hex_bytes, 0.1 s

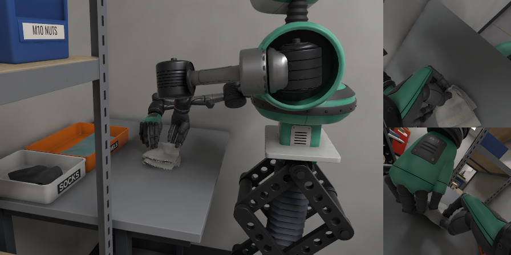R -121 423 1133, 4 91 -42, -15 -41 -90, 5, tips 18 32 125, 22 51 126, 9 53 128, -12 47 122, -28 49 109. L -28 416 1123, -22 90 -38, -15 -42 -90, 3, tips 12 -36 124, 17 -54 124, 3 -54 126, -13 -50 123, -28 -51 110. Base. Camera 470, 2 29 96, 100 -5 0

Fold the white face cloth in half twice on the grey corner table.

80777480F800800800FFF800800800800800800800800800800800800800800800808778810800800800FFF800800800800800800800800800800800800800800800800800800
